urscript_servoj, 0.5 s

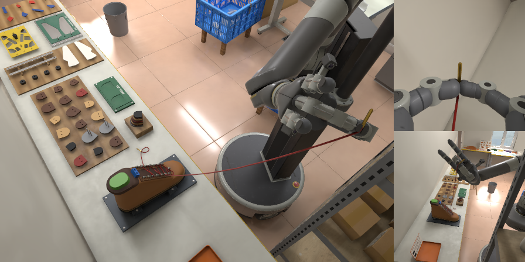R joints -73 16 -33 100 -7 -96 139, 398 587 796, -8 83 56, 87 -22 45, 0, tips 0 -11 158, 30 100 174, 0 8 160, -30 100 173. Torso joints 866. Base. Camera 701 771 1128, -16 -55 -82, -98 21 5
servoj([-1.2678, 0.2853, -0.5776, 1.7485, -0.1284, -1.6765, 2.4243])
rq_move(255)
set_thumb([0.000, -0.011, 0.158])
set_index([0.030, 0.100, 0.174])
set_middle([0.000, 0.008, 0.160])
set_ring([-0.030, 0.100, 0.173])
set_torso([0.866])
set_base([0.000, 0.000, 0.0000])

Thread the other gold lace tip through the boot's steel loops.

servoj([-1.2742, 0.2793, -0.5779, 1.7448, -0.1341, -1.6599, 2.4144])
set_thumb([0.000, -0.007, 0.156])
set_index([0.030, 0.101, 0.174])
set_middle([0.000, 0.002, 0.157])
set_base([0.000, 0.000, 0.0001])
